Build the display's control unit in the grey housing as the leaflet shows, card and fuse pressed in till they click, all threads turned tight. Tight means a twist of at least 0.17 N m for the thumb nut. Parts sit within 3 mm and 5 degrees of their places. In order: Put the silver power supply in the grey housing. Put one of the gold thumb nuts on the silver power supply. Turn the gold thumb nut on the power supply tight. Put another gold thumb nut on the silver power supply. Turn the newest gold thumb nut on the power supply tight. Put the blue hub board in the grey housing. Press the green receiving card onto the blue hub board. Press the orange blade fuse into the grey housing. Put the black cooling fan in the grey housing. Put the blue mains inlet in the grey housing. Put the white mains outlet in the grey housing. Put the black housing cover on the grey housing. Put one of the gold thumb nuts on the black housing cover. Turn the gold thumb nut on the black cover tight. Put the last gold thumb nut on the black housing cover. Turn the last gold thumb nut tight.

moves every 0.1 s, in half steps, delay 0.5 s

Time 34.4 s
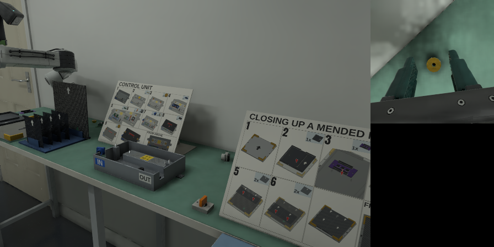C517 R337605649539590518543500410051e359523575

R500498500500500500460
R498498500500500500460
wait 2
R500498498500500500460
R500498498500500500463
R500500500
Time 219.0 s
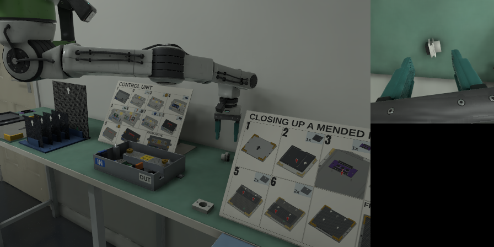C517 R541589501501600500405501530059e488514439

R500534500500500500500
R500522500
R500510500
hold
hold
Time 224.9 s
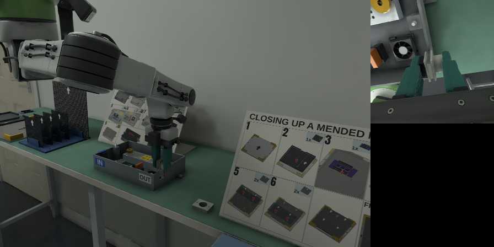C517 R483594449500600500584500446032e457508375

R500510500
R500510500
R500510500
R500510500
R500510500
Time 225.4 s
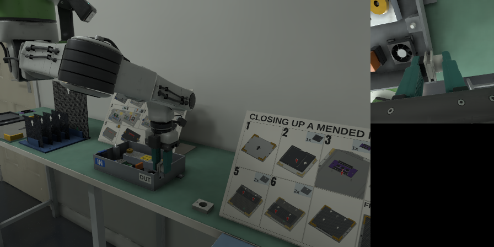C517 R483597449500600500584500446032e458510376

R500510500
R500510500
R498512500
R498512500
R500508500
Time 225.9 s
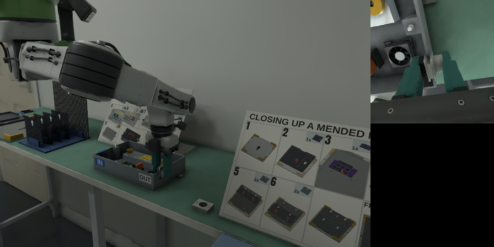C517 R483600449500600500584500446032e458512376

hold
hold
R500500500498502500510
R500500500498500500508
hold
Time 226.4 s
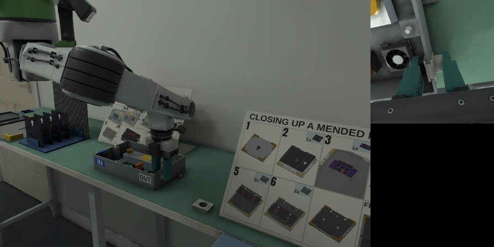C517 R483603449500600500584500446032e458514376

hold
hold
hold
R500494500
R500482500
R500466500
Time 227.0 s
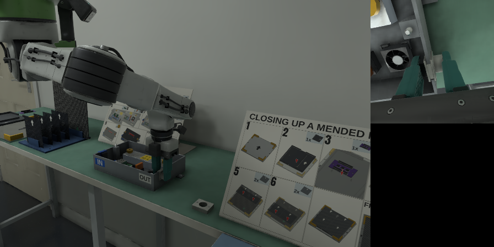C517 R483603449500600499584500446032e459514377

R500450500
R498444500
R498446500
R500462500
R500484500
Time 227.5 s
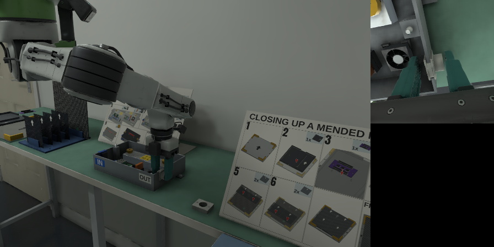C517 R483602449500600499584500446040e459513377

hold
hold
R517492523504514500500
R538482547508530500500e527512523
R550476564514548496500e529514525
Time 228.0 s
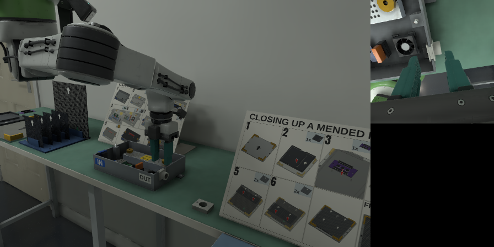C517 R483589449500600499584500446040e457504376

R556474572520562491500e527518527
R558474574522568489500
R556474570522570491500
R554474564522570493500
R554476562524570493500
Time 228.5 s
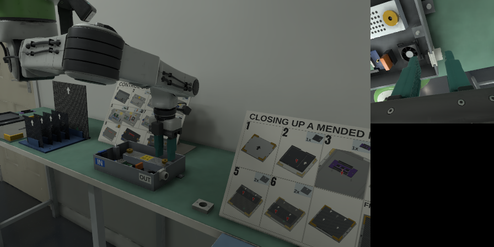C517 R487587454500600502578501437040e460505378

R554474564524572491500
R556472564522572491500
R560470570520570489500
R562470570516566489500
R554474558510550490500
